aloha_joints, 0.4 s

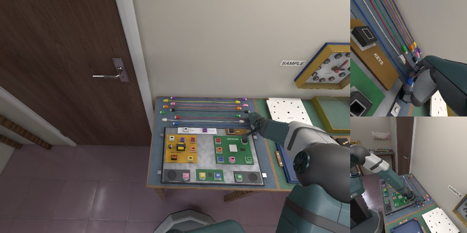R joints -56 56 89 -5 -28, 436 547 -17, 31 -6 -95, 21 98 1, 10, tips 17 29 106, 18 64 107, 6 44 75. Torso joints 640. Base. Head 77 58. Camera -46 239 743, 12 51 -85, 98 -22 0
[-0.973, 0.971, 1.547, -0.093, -0.493, 0.10, 0.017, 0.029, 0.106, 0.018, 0.064, 0.107, 0.006, 0.044, 0.075, 0.640, 0.000, 0.000, 0.000, 1.350, 1.019]

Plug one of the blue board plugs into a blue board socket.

[-0.972, 0.979, 1.544, -0.093, -0.496, 0.02, 0.017, 0.034, 0.106, 0.019, 0.059, 0.108, 0.006, 0.043, 0.074, 0.639, 0.000, 0.000, 0.000, 1.348, 1.019]
